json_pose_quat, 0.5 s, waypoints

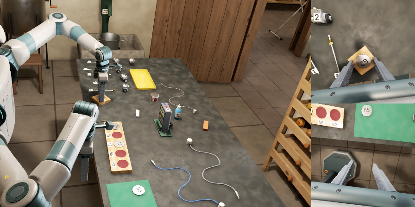R 416 -321 160, 0 0 -100, 3 -100 0, 64. L 527 362 30, 0 0 -100, 3 -100 0, 64. Camera 382 -1207 1072, 24 80 -56, 97 -19 13
{"right": {"position": [0.416, -0.321, 0.160], "rotation": [0.001, 1.000, 0.016, -0.002], "gripper": 0.064}, "left": {"position": [0.527, 0.362, 0.030], "rotation": [0.000, 1.000, 0.013, 0.000], "gripper": 0.064}}

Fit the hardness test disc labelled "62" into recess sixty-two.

{"right": {"position": [0.416, -0.321, 0.161]}, "left": {"position": [0.528, 0.362, 0.030], "rotation": [0.000, 1.000, 0.013, -0.001], "gripper": 0.041}}
